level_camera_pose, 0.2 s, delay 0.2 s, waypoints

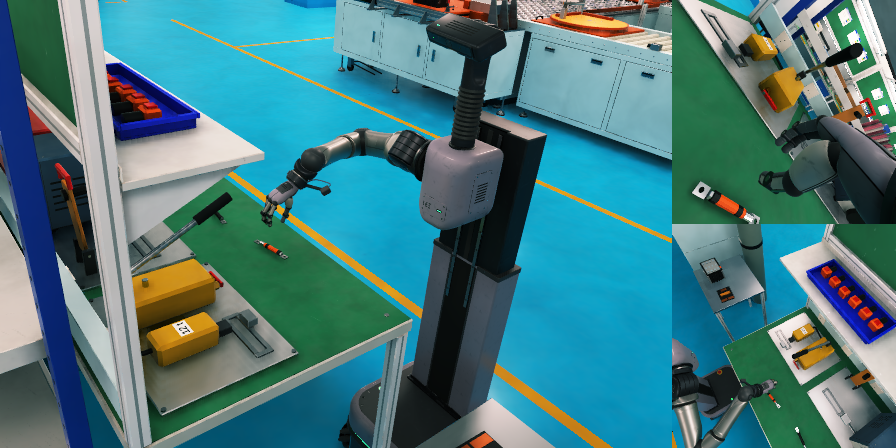R -117 821 1478, -17 99 1, -76 -12 -63, 36, tips 13 15 105, 20 64 106, 5 64 106, -8 34 55. Camera 956, 3 49 87, 100 -7 0
R471705619483599501424488437036t500500500i500500500m500500500r500500500

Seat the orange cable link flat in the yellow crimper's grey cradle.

R468720629478597512434494425036i500499500
